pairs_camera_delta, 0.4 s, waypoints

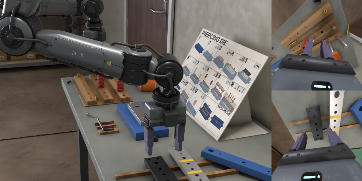R 72 146 1062, -1 93 36, 96 -9 28, 70. L -169 -133 1707, -1 94 35, 47 -31 83, 29. Base. Camera 605, 1 -94 -35

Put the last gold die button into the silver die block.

R: position x=+0 y=+0 z=+0 rotation rx=-0.1 ry=+0.0 rz=+0.0 | L: position x=-60 y=-18 z=+42 rotation rx=+0.1 ry=-0.1 rz=+0.2 | base forward=+0 left=+0 turn_left=+0.0
